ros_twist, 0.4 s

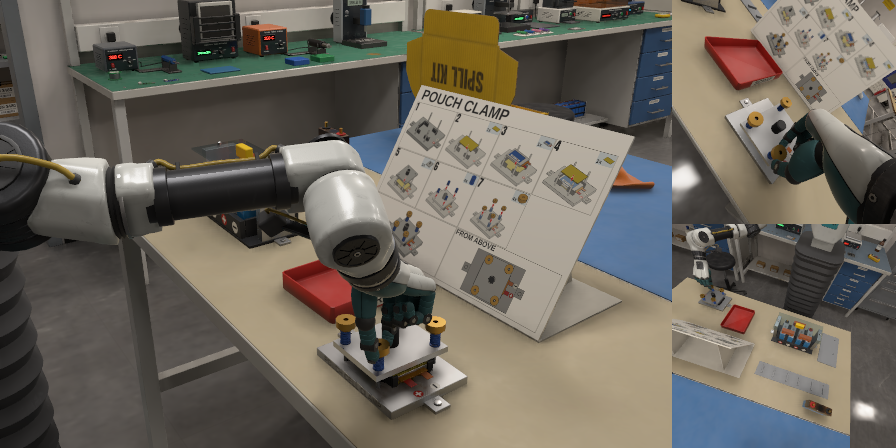R 458 -568 74, -1 0 -100, 91 42 0, 12, tips 15 27 125, 15 62 125, 7 45 69, -10 41 62, -21 40 56. Base. Camera 48 -1098 514, 50 77 -40, 83 -55 -1

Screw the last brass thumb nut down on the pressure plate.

twist: {linear: {x: 0.000, y: 0.000, z: 0.000}, angular: {x: 0.00, y: 0.00, z: 0.00}}
gripper: {position: 0.018}
thumb: {thumb_x: -0.025, thumb_y: -0.021, thumb_z: 0.003}
index: {index_x: 0.017, index_y: 0.019, index_z: 0.003}
middle: {middle_x: 0.000, middle_y: 0.000, middle_z: 0.000}
ring: {ring_x: 0.000, ring_y: 0.000, ring_z: 0.000}
little: {little_x: 0.000, little_y: 0.000, little_z: 0.000}
cmd_vel: {linear: {x: 0.000, y: 0.000}, angular: {z: 0.000}}
